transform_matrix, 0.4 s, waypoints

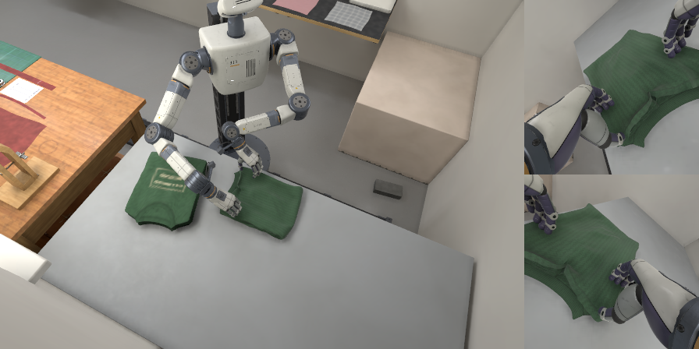R 625 -264 36, -4 8 -100, 66 75 4, 58, tips 15 10 124, 21 83 126, 4 83 125, -13 84 122, -28 86 109. L 492 -121 36, 8 -5 -100, -82 -57 -4, 58, tips 15 -10 124, 21 -83 125, 4 -83 125, -13 -84 121, -28 -86 109. Base. Camera 1261 -430 1299, -49 24 -84, 39 92 4
right matrix: -0.753 0.657 -0.043 0.625 0.653 0.753 0.084 -0.264 0.087 0.035 -0.996 0.036; gripper: 0.058; thumb: 0.015 0.010 0.124; index: 0.021 0.083 0.126; middle: 0.004 0.083 0.125; ring: -0.013 0.084 0.122; little: -0.028 0.086 0.109
left matrix: 0.564 -0.822 0.075 0.492 -0.822 -0.568 -0.046 -0.121 0.081 -0.036 -0.996 0.036; gripper: 0.058; thumb: 0.015 -0.010 0.124; index: 0.021 -0.083 0.125; middle: 0.004 -0.083 0.125; ring: -0.013 -0.084 0.121; little: -0.028 -0.086 0.109
base: 0.000 0.000 0.000

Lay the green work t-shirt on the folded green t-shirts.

right matrix: -0.750 0.661 -0.033 0.626 0.657 0.750 0.083 -0.264 0.079 0.041 -0.996 0.025; ring: -0.013 0.085 0.122
left matrix: 0.564 -0.822 0.086 0.492 -0.822 -0.568 -0.044 -0.121 0.085 -0.046 -0.995 0.025
